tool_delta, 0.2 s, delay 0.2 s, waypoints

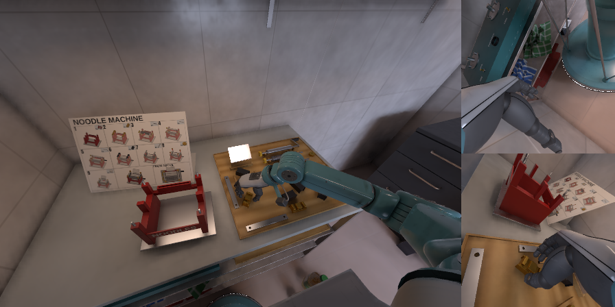R 65 516 309, 0 100 -1, -92 0 39, 39, tips 15 20 125, 21 73 126, 4 74 125. L -307 749 -227, -14 89 -44, 6 -43 -90, 96, tips 15 12 123, 21 -106 124, 4 -106 125. Base. Head -17 43. Camera 1359, 0 69 73, 100 0 0

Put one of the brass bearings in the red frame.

R500500517500499500501t500500500i500500500m500500500 L500500500502500501500t500500500 B500500500 E503499
